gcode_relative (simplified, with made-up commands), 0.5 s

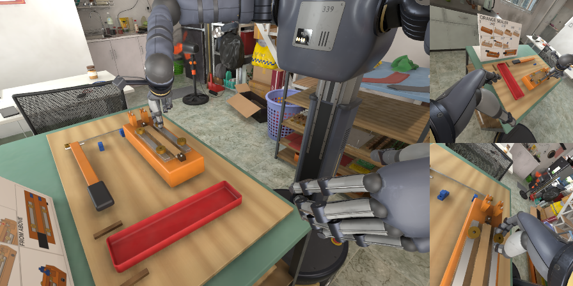R 496 -272 98, 0 0 -100, -30 -96 0, 22, tips 15 28 124, 24 64 126, 7 65 125, -10 41 66, -21 40 59. L 517 298 256, -36 -74 -57, -93 31 18, 96, tips 15 12 123, 21 -106 124, 4 -106 125, -13 -107 122, -28 -104 102. Base. Camera 766 371 441, -51 -67 -54, -78 63 -3

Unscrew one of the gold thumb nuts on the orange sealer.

T1 G91 G1 X0.2 Y-0.4 Z-0.3 A0.0 B-0.2 C47.7 S4.3
T1 M100 (thumb) 0.0 6.5 -1.1
T1 M100 (index) 0.0 -2.9 -0.8
T1 M100 (middle) -1.0 -3.9 -0.9
T1 M100 (ring) 0.1 -0.1 -6.0
T1 M100 (little) 1.3 1.1 -3.8
